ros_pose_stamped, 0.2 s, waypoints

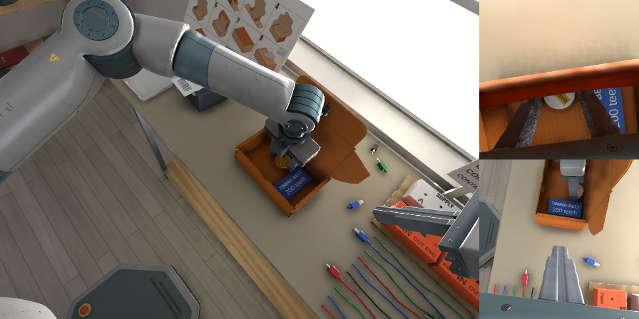R 685 -209 200, 2 47 -88, 100 -4 0, 0. L 728 20 21, 18 -1 -98, -5 -100 0, 55. Base. Camera 389 -88 601, 37 29 -88, 74 -67 9
right_pose: {position: {x: 0.6854, y: -0.2091, z: 0.1998}, orientation: {x: -0.701, y: -0.671, z: -0.175, w: 0.169}}
right_gripper: {position: 0.0000}
left_pose: {position: {x: 0.7281, y: 0.0202, z: 0.0210}, orientation: {x: 0.996, y: -0.025, z: 0.089, w: 0.003}}
left_gripper: {position: 0.0551}
base: {forward: 0.0000, left: 0.0000, turn_left: 0.000}

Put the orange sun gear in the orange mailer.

right_pose: {position: {x: 0.6855, y: -0.2090, z: 0.1997}, orientation: {x: -0.701, y: -0.671, z: -0.175, w: 0.168}}
left_pose: {position: {x: 0.7281, y: 0.0210, z: 0.0678}, orientation: {x: 0.996, y: -0.025, z: 0.089, w: 0.003}}
base: {forward: -0.0001, left: 0.0000, turn_left: 0.000}
